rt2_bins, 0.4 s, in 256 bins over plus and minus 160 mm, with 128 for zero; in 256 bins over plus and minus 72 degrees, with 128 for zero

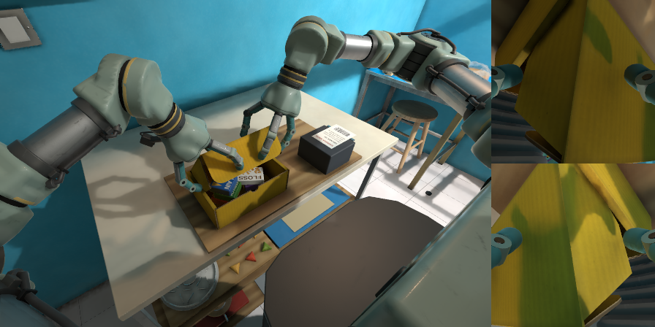R 467 -69 154, 1 44 -90, -94 -29 -16, 100, tips 0 -58 146, 49 29 147, -52 30 147. L 466 68 155, 2 -44 -90, 95 -28 16, 101, tips 0 58 146, 49 -29 147, -52 -30 147. Base. Camera 110 213 503, 62 -40 -67, -56 -83 -3

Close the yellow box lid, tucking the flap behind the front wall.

0 131 127 118 122 134 136 79 128 128 128 128 128 128 129 127 128 131 129 118 134 134 120 78 128 128 128 128 128 128 130 128 127 128 128 128
